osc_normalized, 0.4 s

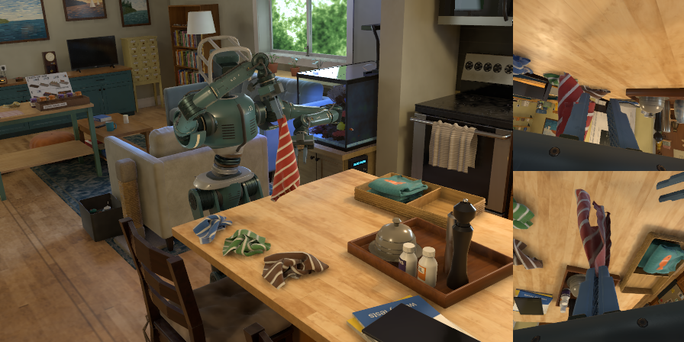R 497 -57 403, 29 17 -94, -50 87 0, 3. L 406 111 162, 60 -55 -58, 70 71 5, 24. Base. Camera 1977 -1176 843, -78 53 -33, 57 82 -5

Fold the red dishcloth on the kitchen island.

[0.052, -0.009, 0.010, 0.000, 0.002, -0.176, 0.91, 0.004, -0.035, -0.001, -0.031, -0.042, 0.036, 0.57, 0.000, 0.000, 0.000]
